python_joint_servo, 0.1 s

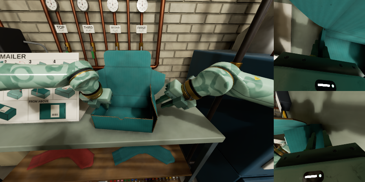R joints 122 45 -84 110 -107 65 60, 616 -70 917, 40 58 -71, 0 -78 -63, 23. L joints 143 44 -110 113 -122 87 45, 621 192 884, 47 1 -88, 0 -100 -1, 9. Torso joints 101. Base. Head 5 28. Camera 279 8 1155, 88 8 -47, 9 -100 0
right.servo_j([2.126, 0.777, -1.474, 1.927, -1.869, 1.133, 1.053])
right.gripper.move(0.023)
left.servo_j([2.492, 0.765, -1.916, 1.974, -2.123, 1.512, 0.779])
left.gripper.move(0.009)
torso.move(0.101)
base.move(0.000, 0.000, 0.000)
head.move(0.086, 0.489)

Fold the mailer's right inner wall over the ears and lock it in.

right.servo_j([2.119, 0.827, -1.466, 1.972, -1.908, 1.109, 1.085])
right.gripper.move(0.034)
left.servo_j([2.490, 0.752, -1.923, 1.970, -2.129, 1.520, 0.785])
left.gripper.move(0.000)
